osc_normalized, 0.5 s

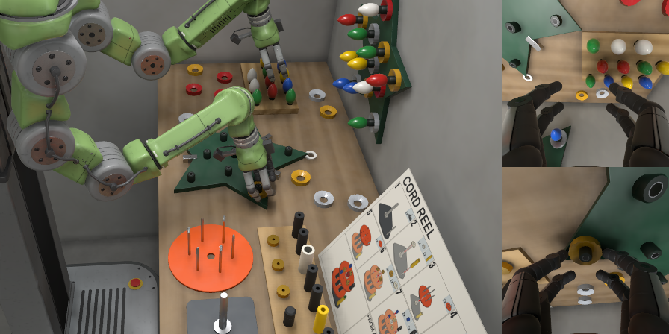R 507 -67 877, 34 -5 -94, 16 99 0, 50, tips 18 -33 147, 18 33 147, -18 24 145, -18 -24 145. L 575 276 1000, 34 0 -94, 0 100 0, 70, tips 18 43 147, 18 -43 147, -18 -43 147, -18 43 147. Base. Camera 292 -1079 1879, 13 73 -67, 99 -12 6

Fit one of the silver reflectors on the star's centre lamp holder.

[0.592, -0.117, 0.091, 0.000, 0.000, 0.000, -0.12, 0.000, -0.045, 0.000, 0.000, 0.037, 0.001, 0.000, 0.078, 0.004, 0.000, -0.081, 0.004, 0.003, 0.000, -0.002, 0.000, 0.000, 0.000, -0.11, 0.000, 0.000, 0.000, 0.000, 0.000, 0.000, 0.000, 0.000, 0.000, 0.000, 0.000, 0.000, 0.000, 0.000, 0.000]
